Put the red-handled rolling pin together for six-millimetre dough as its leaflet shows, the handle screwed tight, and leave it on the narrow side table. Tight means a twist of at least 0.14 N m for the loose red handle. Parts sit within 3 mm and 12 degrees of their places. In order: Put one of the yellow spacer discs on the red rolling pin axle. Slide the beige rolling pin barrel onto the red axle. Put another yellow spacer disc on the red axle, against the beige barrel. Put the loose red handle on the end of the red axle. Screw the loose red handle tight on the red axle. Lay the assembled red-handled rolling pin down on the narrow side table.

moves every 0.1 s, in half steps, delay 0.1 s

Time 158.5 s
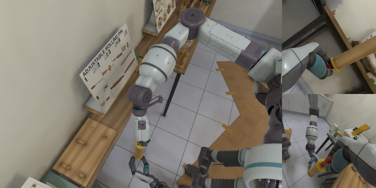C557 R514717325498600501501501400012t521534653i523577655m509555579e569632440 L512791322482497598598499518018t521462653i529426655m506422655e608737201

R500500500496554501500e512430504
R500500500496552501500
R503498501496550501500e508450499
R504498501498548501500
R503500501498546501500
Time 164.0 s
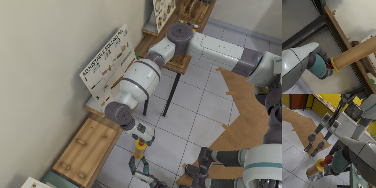C557 R514716324498600497597501474022t522528653i522587655m509555592e552637417 L511791322482497598598499518018t521462653i529426655m506422655e608737201

R501500497507388502500e462472416
R502500499509396501500
R500496500507432502500
hold
R499500503
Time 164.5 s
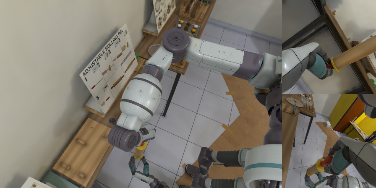C557 R515716324499600498586502551022t522528653i522587655m509555592e544633400 L512791322482497598598499518018t521462653i529426655m506422655e608737201

hold
R500500500503500501500
hold
R502500499t499501500i500498500
R504502501501500502500t500504500i501495500
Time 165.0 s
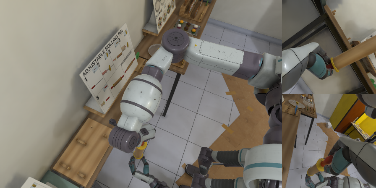C557 R514716324498600500586501552022t522528653i522587655m509555592e544632399 L511791322482497598598499518018t521462653i529426655m506422655e608737201

R506504500t500504500i501495500
R504504499501500502500t500504500i501495500
Rt499504500i500495500
Rt500504500i500495500
Rt500499500i500499500
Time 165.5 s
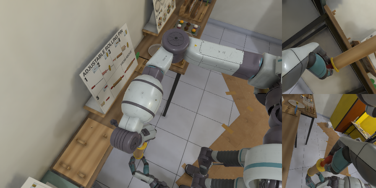C557 R515717324497600500586502552014t521534653i523581655m509555592e544633399 L511791322482497598598499518018t521462653i529426655m506422655e608737201

Rt501504499i501495498m500500499
Rt501509498i501491497m500499496
R502500499t501512497i501489497
R502500499500508500500m500500496e501494502
R500498500498546501500m500500496e507506521
R499498503498588501500i502489497m500500496e519520548
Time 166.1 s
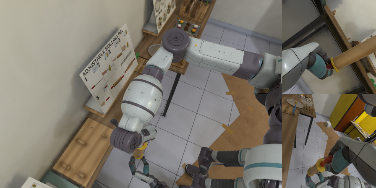C557 R515717324497600500588502547012t521535653i523579654m509554588e544632399 L511791322482497598598499518018t521462653i529426655m506422655e608737201

R498500505496610499500m500500496e528526569
R496498506494616500500
R498498505494616500500m500500496e550518595
R499496503494616500500
R499496503494616500500e564498600
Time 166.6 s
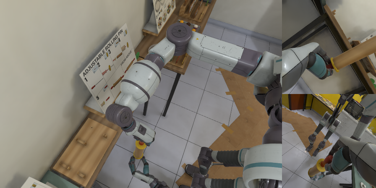C557 R515717324497600502589504454012t520535653i524579654m509554581e551637416 L511791322482497598598499518018t520462653i529426655m506422655e608737201

R499500503492616501500t503511498m500501498
R498498505492610503500e566472587
R501498504492602503500
R501496502494586502500e544444548
R502496499494566502500
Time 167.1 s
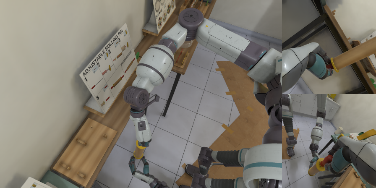C557 R514717325498600502513502401011t521535653i524578654m509555579e566631437 L511791322482497598598499518018t520462653i529426655m506422655e608737201

R500498500494554502500e518434511
R500500500496552501500
R501498502499550503500
R503500501499546503500e505436490
R502498499497542503500
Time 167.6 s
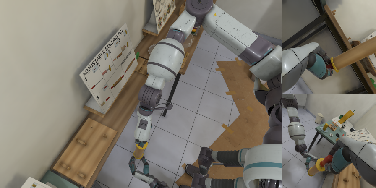C557 R514717325498600502465501406011t521535653i524578654m509555579e570613439 L511791322482497598598499518018t520462653i529426655m506422655e608737201

R502500499496542501500
R501500502498542501500
R501498502498542501500
R501498502499550503500e507568521
R500500500499566503500
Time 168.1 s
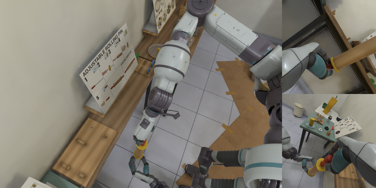C557 R514717325498600500433499426011t521535653i524578654m509555579e572615441 L511791322482497598598499518018t520462653i529426655m506422655e608737201

R500500500499578503500e489580499
R498496501499592503500
R498498501499606503500e450564447
R499502498498614501500e433560424
R499498498501616502500e425552405
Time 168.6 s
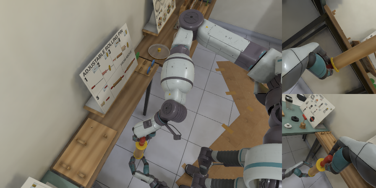C557 R514717326498600499400498496011t521535653i524578654m509555579e568634439 L512791322482497598598499518018t521462653i529426655m506422655e608737201

R501500497503616501500e426558397
R501500497502614499500e436566395
R502498499502582499500
R502500499504540501500
R503498501506510500500
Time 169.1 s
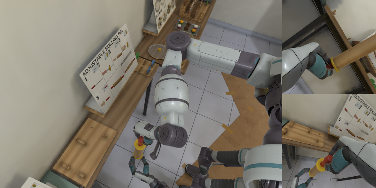C557 R514717325497600498433499574011t521535653i524578654m509555579e554649418 L511791322482497598598499518018t521462653i529425655m506422655e608737201

Rt503508498i501493498
Rt503504499i500497499
Rm500500501
Rt501503499
Rt500502500i500498500e498490501
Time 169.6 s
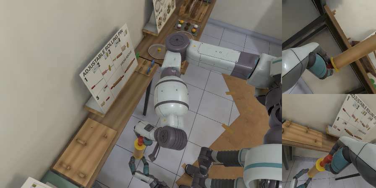C557 R514717325497600501434497575012t523535653i523579654m509555579e552650416 L511791322482497598598499518018t521462653i529425655m506422655e608737201

R500500500500498500500t499500500i501500500m500500499e496478501
R500500500500496500500m500500499e496468501
R500498500499496498500t500499500i500501500e496468501
R502498499499486498500e502468512
R502500499499474498500t500498500i499502500
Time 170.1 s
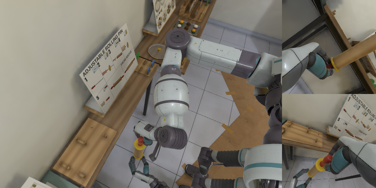C557 R514717326497600501432498573014t522534653i524580655m509555579e552644416 L511791322482497598598499518018t521462653i529425655m506422655e608737201

R501498502500446500500t500495500i499505500m500500502
R500498500500418500500i499506500m500499507
R501498502502398499500t499497500m500500507
R501496502500390500500m499500508
R501498502500390500500i500501500m499500507e574458591
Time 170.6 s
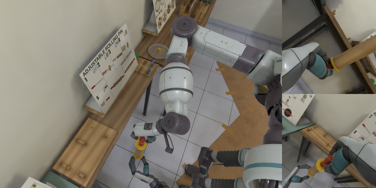C557 R514717325499600502402498518022t522529653i523586655m509555586e559636428 L511791322482497598598499518018t521462653i529426655m506422655e608737201

R503498501498392501500m500499505e569450576
R500498500498400501500m500500503
R502498499497414499500m500500502e533436527
R500498500497424497500
R500498500497434497500e500410481
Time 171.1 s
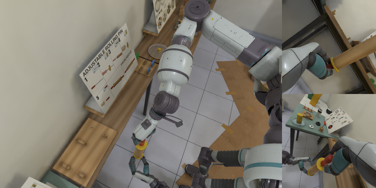C557 R514717325498600502423500436022t521529653i523587655m509554592e572623442 L511791322482497598598499518018t521462653i529426655m506422655e608737201

R497498499497448499500
R499498498497458499500
R498500501499462498500
R498500501500462500500e496514499
R497498499500462500500e503576527
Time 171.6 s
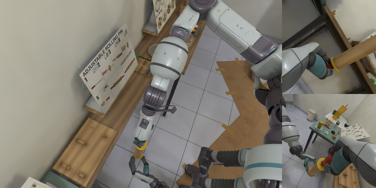C557 R514716325497600501457500410022t521529653i523587655m509554593e570604436 L511791322482497598598499518018t521462653i529426655m506422655e608737201

R500500500499456498500e507618538
R501498502499446498500e503630527
R501498502499440498500
R501502497502434499500
R501498496504422499500e463558462
